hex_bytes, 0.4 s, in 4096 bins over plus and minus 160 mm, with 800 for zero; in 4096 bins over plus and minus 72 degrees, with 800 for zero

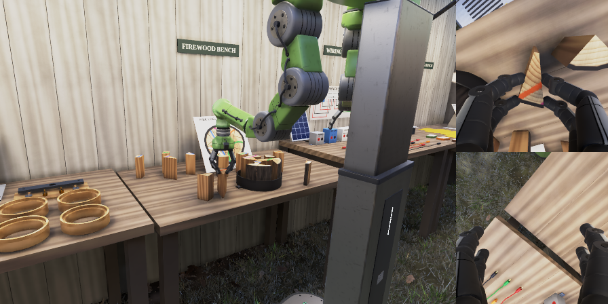R 623 233 1495, 0 100 -1, -97 0 22, 126, tips 18 -74 147, 18 74 147, -18 74 147, -18 -74 147. L -14 373 1162, 0 100 0, -99 0 -14, 17, tips 18 17 146, 18 -16 146, -18 -25 146, -18 23 146. Base. Camera 484, 1 25 97, 100 -2 0

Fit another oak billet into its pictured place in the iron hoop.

8008008008008008000008008008008008008008008008008008008007E87D83CB800800800FB38007EB7F380081A7F880081B7F38007E67FB800800800
